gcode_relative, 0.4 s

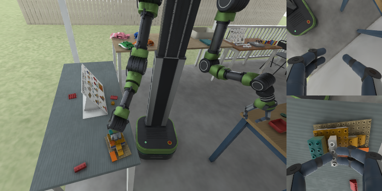R 446 -393 97, -6 -1 -100, 91 41 -6, 6, tips 0 -12 129, 12 11 131, -12 11 131. L 460 402 313, 0 0 -100, 57 82 0, 38, tips 0 28 146, 12 -27 146, -12 -27 147. Base. Camera 961 -293 879, -76 7 -65, 3 100 8

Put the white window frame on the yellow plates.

T1 G91 G1 X-0.2 Y0.0 Z-5.1 A0.0 B0.0 C0.0 S0.0
T2 G91 G1 X0.0 Y0.0 Z0.0 A0.0 B0.0 C0.0 S37.0
